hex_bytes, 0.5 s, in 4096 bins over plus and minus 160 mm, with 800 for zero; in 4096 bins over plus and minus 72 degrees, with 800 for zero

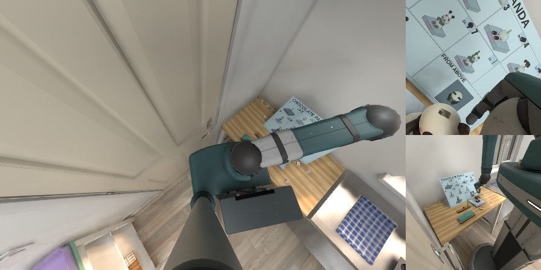R 615 891 205, 18 96 -19, 86 -6 51, 10, tips 15 29 124, 15 65 126, 7 44 71. Base. Camera 1027, 0 93 36, 100 0 0

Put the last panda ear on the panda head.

800800800800800800EE48008198058077C08077F47FF80C800800800
